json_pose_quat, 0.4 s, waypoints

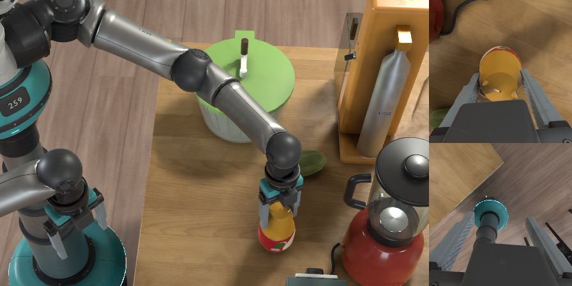R 397 -68 282, 0 0 -100, 0 -100 0, 80. L 552 308 115, 8 -3 -100, -29 -96 0, 60. Camera 995 -283 1418, -43 39 -82, 67 74 0
{"right": {"position": [0.397, -0.068, 0.282], "rotation": [0.000, 1.000, 0.000, 0.000], "gripper": 0.080}, "left": {"position": [0.552, 0.308, 0.115], "rotation": [0.007, 0.989, -0.145, 0.040], "gripper": 0.060}}

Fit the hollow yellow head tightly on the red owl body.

{"left": {"position": [0.552, 0.308, 0.120], "gripper": 0.055}}
